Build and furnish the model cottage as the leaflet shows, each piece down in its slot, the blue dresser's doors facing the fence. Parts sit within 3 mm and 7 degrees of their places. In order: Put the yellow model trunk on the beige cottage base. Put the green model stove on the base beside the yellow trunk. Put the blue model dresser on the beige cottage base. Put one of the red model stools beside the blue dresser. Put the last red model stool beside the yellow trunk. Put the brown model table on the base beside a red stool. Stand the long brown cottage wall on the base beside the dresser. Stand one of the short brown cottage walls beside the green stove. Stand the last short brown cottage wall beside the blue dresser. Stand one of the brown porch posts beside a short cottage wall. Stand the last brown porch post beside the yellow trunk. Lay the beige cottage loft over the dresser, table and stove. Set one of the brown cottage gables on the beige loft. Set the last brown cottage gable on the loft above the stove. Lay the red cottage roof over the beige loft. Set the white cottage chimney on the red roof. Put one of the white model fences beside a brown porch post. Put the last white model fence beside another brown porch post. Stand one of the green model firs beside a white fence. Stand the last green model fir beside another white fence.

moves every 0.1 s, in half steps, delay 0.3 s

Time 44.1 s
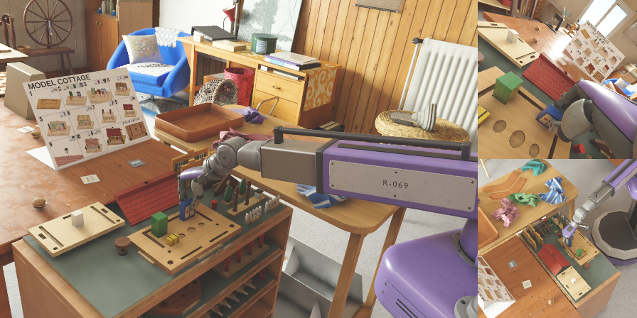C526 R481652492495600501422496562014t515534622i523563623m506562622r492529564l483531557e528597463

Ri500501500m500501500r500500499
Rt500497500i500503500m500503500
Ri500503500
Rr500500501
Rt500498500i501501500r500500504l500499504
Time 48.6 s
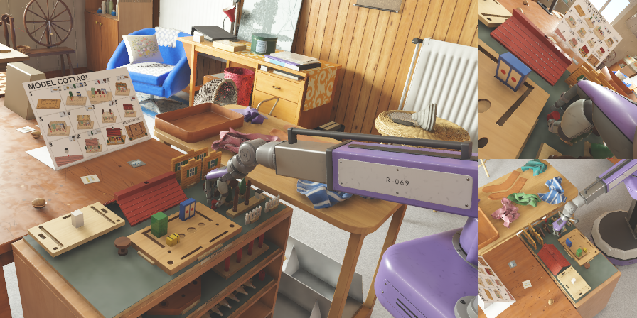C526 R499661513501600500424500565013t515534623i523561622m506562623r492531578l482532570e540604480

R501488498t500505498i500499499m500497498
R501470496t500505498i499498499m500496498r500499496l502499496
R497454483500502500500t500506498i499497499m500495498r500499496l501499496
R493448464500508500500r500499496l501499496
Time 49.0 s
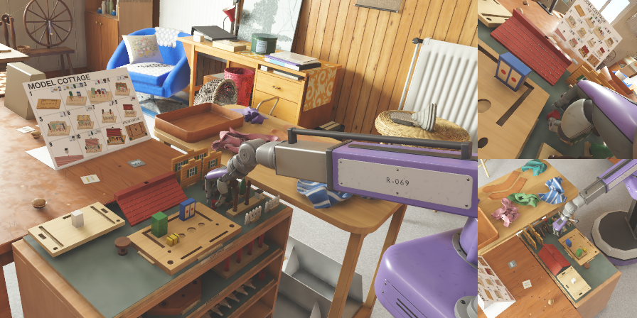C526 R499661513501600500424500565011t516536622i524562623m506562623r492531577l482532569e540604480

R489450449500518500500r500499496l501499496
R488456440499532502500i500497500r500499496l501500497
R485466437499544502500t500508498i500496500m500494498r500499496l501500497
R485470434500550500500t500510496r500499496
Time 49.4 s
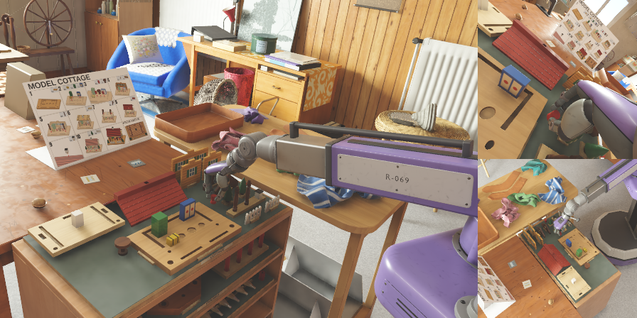C526 R498654509501600500426500567011t516536621i523562622m506562623r492530572l483530563e539598476

R485476434500548500500t500511496i499495499m500493497r500499496l500500498
R484486438500542500500r500500496
R486508447500530500500t500512496i499494499m500491497l500501499
R491532457500516500500r500500497l500501499
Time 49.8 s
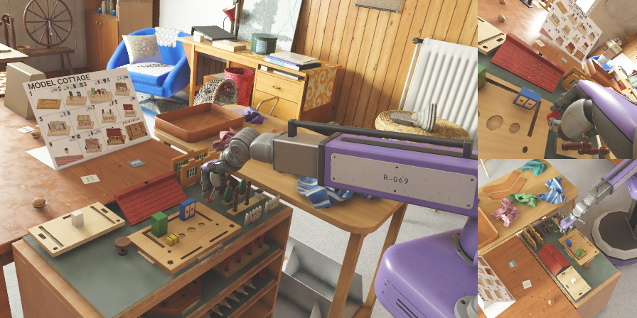C526 R495647497500600500446500584010t516536622i524562623m506561623r492529568l484530559e534592461

R494546469
R497544483
R499532494i499496499r499501498
R501516498
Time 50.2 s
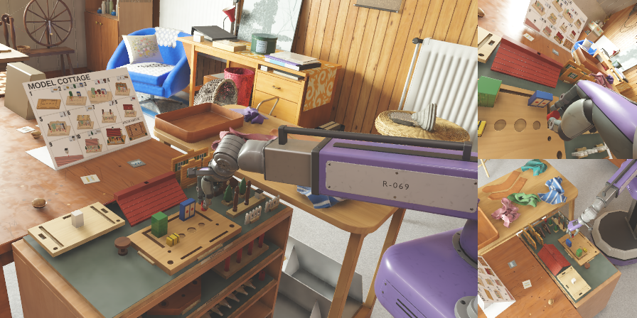C526 R492648486500600500466500594010t515536622i524561623m507561623r492528565l483530557e527593449

R503502499
R503498499
hold
R502498501500502500500
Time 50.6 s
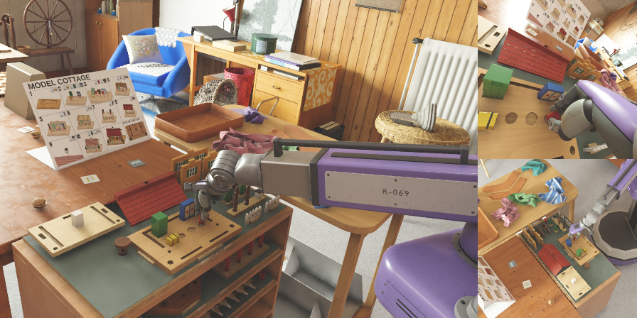C526 R491655484500600500466500594010t515535622i523560622m507560623r492529564l483531557e526598447

hold
hold
hold
hold
R501502498504500501500
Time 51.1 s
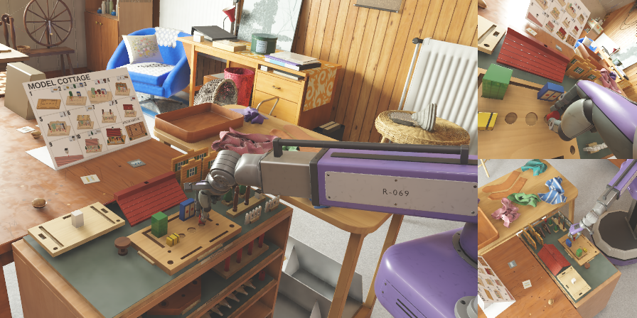C526 R492655484500600500467500594010t515535622i523560622m507560623r492529564l483531557e526598447

R502506497507500500500
R502508497
R501508498
R502510501
R502510501
hold
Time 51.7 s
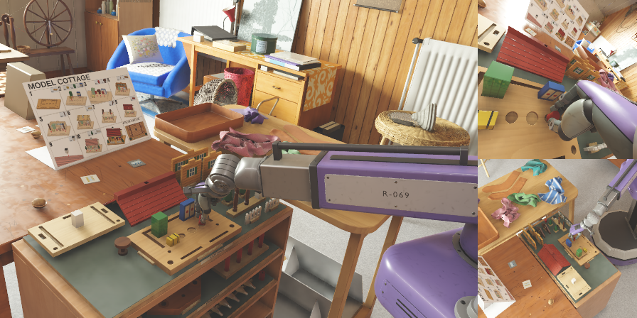C526 R492656484500600503467497594010t515535622i523560622m507560623r492529564l483531557e526600446

hold
hold
hold
hold
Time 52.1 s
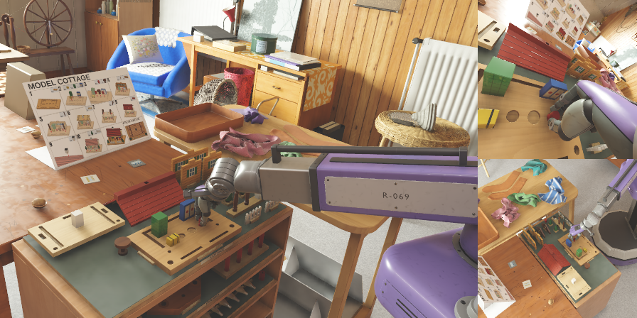C526 R492658484500600503467497594010t515535622i523560622m507560623r492529564l483531557e526602446

Rt500506498i500498500m499496498r500500499
Rt500499500i500499500m500499500r500500501
Ri500501500m500501500r499500500
Rr500500499
Rt500500499i500502501m500501500r500500499
Rt500499500m500502500
Rt500495500i500505500m500505500r500500501l500500501
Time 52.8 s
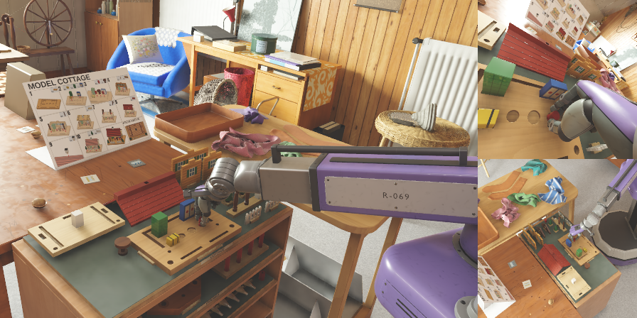C526 R492658484500600503467497594013t515533622i524561623m506561623r492529565l483531557e526602446

Ri500504500r500500503l500500502
Rr499502509l500500509
Rt500499500l500500506
Rr500501506l500501509
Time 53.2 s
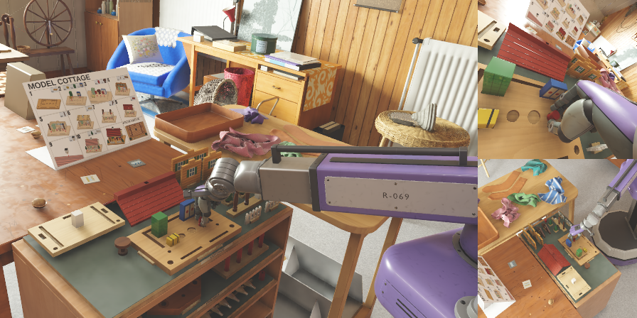C526 R492658484500600503467497594018t515531622i524564623m506565623r492529565l482531557e526602446

Rr500501503
Rm500499500r500501503l500501506
Rr500501503l500501502
R503486499l500501502
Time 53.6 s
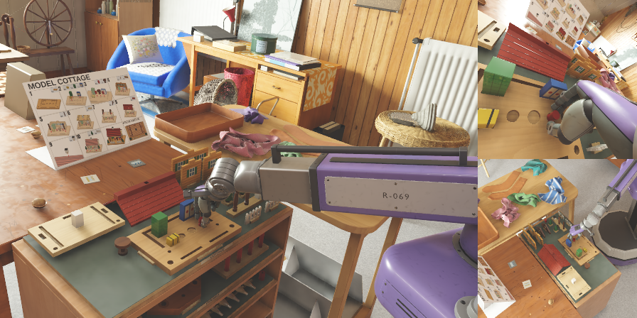C526 R492658484500600503467497594023t515529622i524566623m507567623r492530574l482531566e526602446

R503464499r500500501l500501502
R505440513
R508422537500498500500
R517426570500494500500
R527448599499492502500
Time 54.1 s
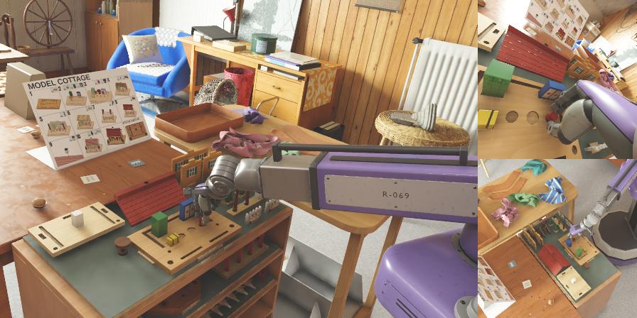C526 R492655484500600503467497594022t515529622i524566623m506566623r492531578l482532569e526599446

R537470618499488502500
R549482623498484499500
R556488619498482499500
R564488615499482502500
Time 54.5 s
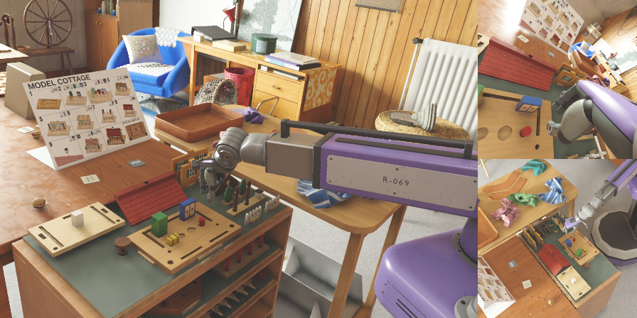C526 R494642496500600503464498593022t515529622i524566623m506566623r492531578l482532570e529588457

R573490613499482502500
R579494608500484500500
R579508596500486500500
R577526582500490500500
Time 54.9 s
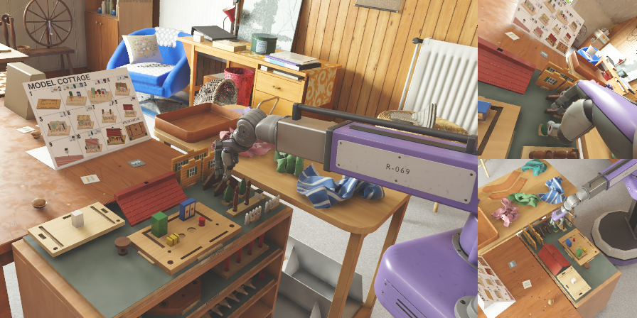C526 R505639520500600500453500588022t515529622i524566623m506566623r492531578l482532570e539586479

R563546560500494500500
R541560536
R522560518
R510552507
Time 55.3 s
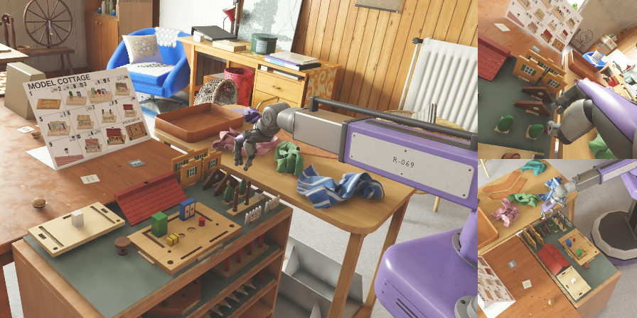C526 R520641540500600499445500583022t515529622i524566623m506566623r492531578l482532570e553587498

R504536501
hold
hold
hold
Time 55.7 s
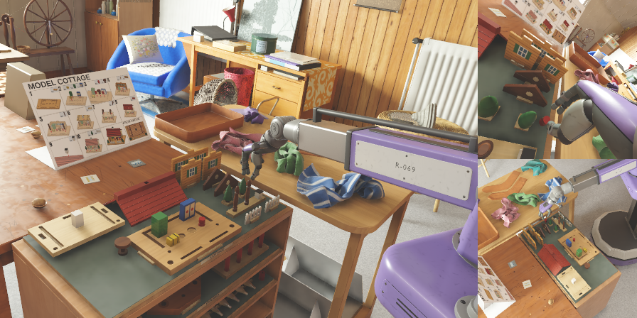C526 R525653545500600499444500583022t515529622i524566623m506566623r492531578l482532570e558597503

hold
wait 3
R503504499i500499500
R502510501
R502518501
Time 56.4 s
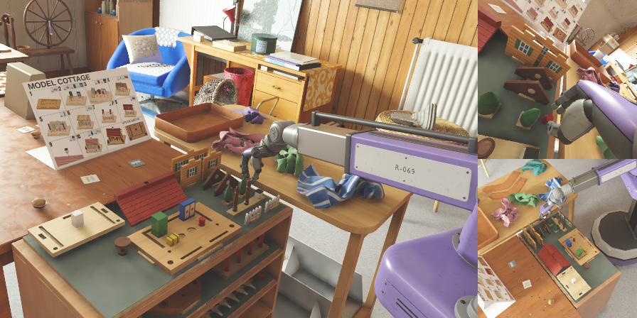C526 R525655545500600500444500583022t515529622i524566623m506566623r492531578l482532570e558599503

R501520498
R501520498
R503516499501498498500
R503510499
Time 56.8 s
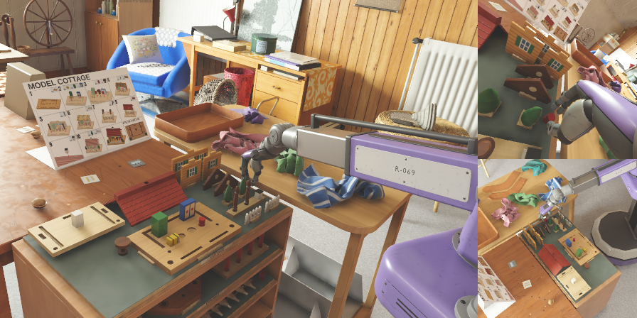C526 R525658545500600500444500583022t515529622i524565623m506566623r492531578l482532570e558601503

R503502499500500500500
hold
hold
R501498498t500504500i500497500m500496500
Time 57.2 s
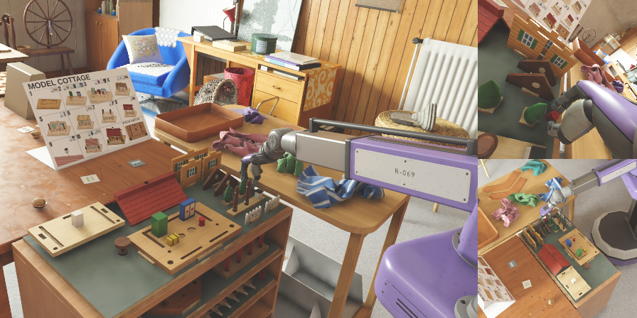C526 R526661545501600500443500582022t515529622i524565623m506566623r492531578l482532570e557604504

Rt500505500i500496500m500494500
Rt500505500i500496500m500494500
Rt500505500i500495499m500494500
Rt500499500i500495499
Rt500502499i500499500m500498499
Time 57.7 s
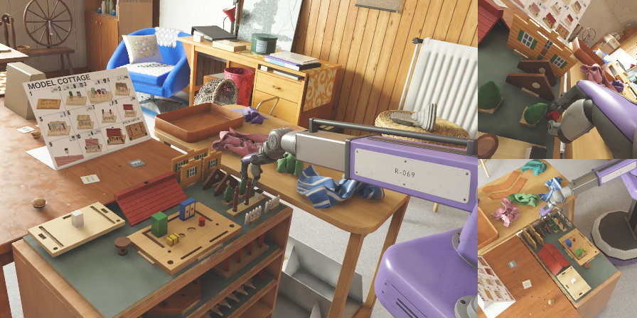C526 R525661545500600500443500583016t515532622i524563623m506563623r492531578l482532570e557604503

Rt501508497i499498500m500497498r500499498l501500499
Rt502515495i499497499m499495497r500499496l501499496
R503488499t502515495i499494499m499494497l502499496
R503468499i499493498m499493497r500499496l502499496
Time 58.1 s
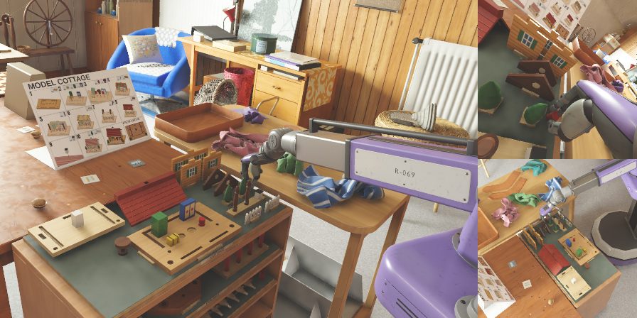C526 R525661545500600500443500582013t515531622i524560622m507559624r492531578l482532570e557604503

R501440498t501512496i499492498r500499496l502500496
R498414496r500499496l501499496
R482402480r500499496l501499496
R457408456t500511496m500494498r500499496l500499496
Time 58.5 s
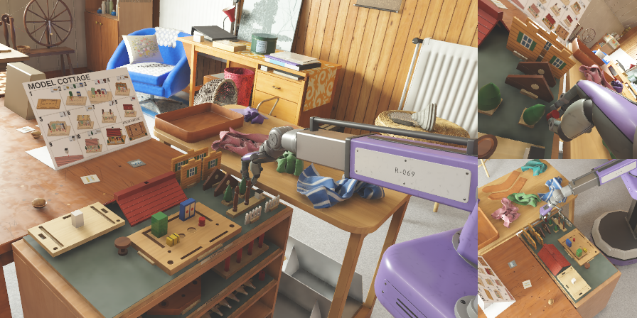C526 R526659545500600500443500583010t516535621i524561623m506559623r492530575l483531566e558602503

R434432430t501512495r500499496
R423464415r500499496l500500498
R419488403m500493497r500499496l501501498
R421498399t501512496r500500496
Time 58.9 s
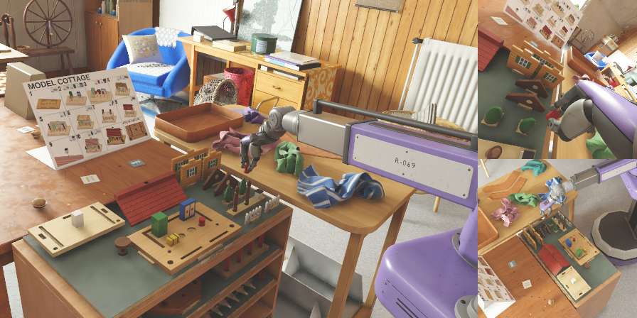C526 R522642541500600500444500583010t515535622i524561622m506558623r492529570l484530561e554588499

R425502394
R430504391
R435504387
R440504386m500494497r500500497
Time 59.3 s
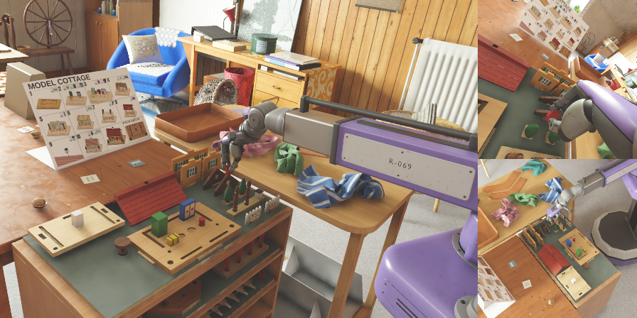C526 R506637523501600500444500583009t515535621i524561622m506558623r492528566l484531558e542584484

R445504386
R450506383
R456514387
R464528397
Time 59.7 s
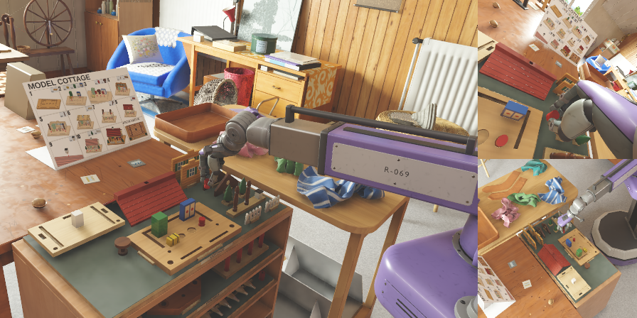C526 R492638501500600500444500583010t515535622i524561622m506558623r492528566l484531557e531585465

R474544419
R484554443
R492556465
R497548483
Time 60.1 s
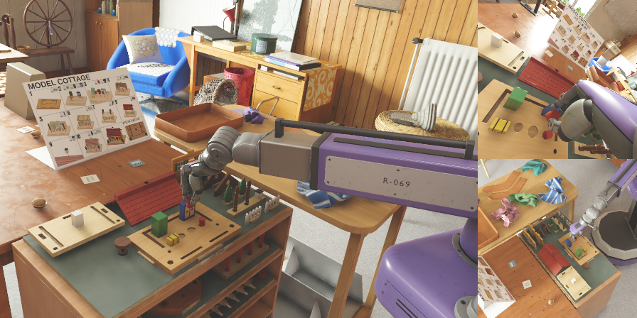C526 R482642479500600500444500583010t515535622i524560622m506558623r492528565l484531557e523588446

R500534493
hold
hold
hold
